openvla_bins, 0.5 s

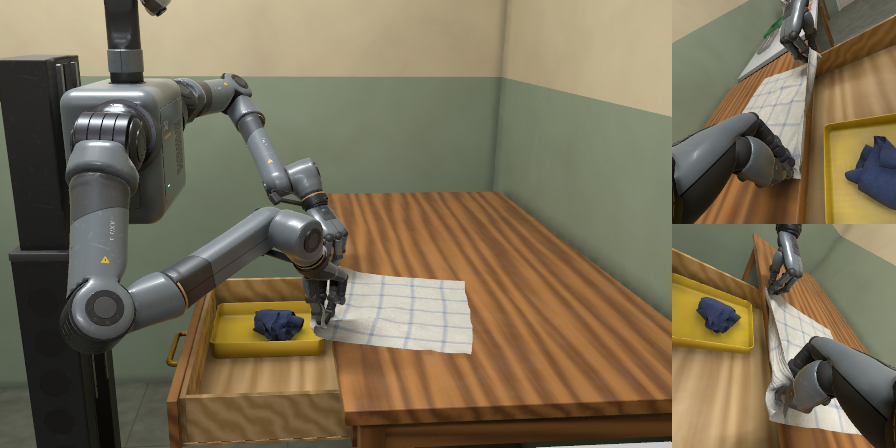R -29 177 1292, -1 96 28, 50 -24 83, 0, tips 15 40 123, 24 49 124, 6 47 124, -14 43 56. L -24 95 1563, 1 96 29, -63 -22 74, 0, tips 14 -38 124, 24 -48 124, 6 -48 125, -14 -43 56. Base. Camera 1376, 1 -96 -29

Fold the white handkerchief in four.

121 134 130 128 128 128 0 128 128 128 128 128 128 128 128 128 128 128 128 121 135 130 128 127 129 0 128 128 128 128 128 128 128 128 128 128 128 128 128 128 128
